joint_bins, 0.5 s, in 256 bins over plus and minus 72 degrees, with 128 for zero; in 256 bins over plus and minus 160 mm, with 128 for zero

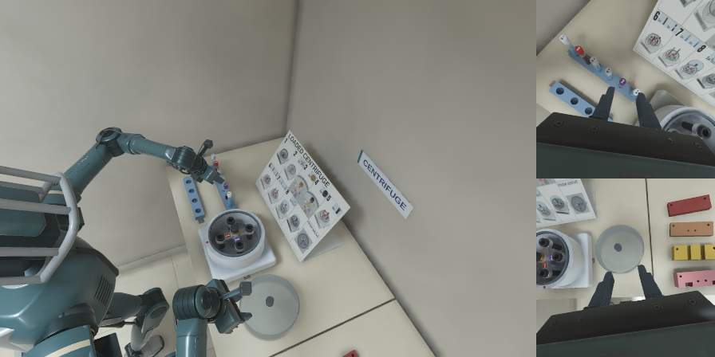R joints 103 71 -78 133 -97 90 62, 409 -263 250, 50 0 -87, -1 -100 0, 43. L joints 90 45 -82 103 -118 88 72, 562 223 192, 51 14 -85, 27 -96 0, 39. Torso joints 345. Base. Camera 300 -518 1050, 37 55 -75, 85 -52 3

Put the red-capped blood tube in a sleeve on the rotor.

128 128 128 128 128 128 128 99 127 130 128 104 121 130 134 89 128 128 128 128
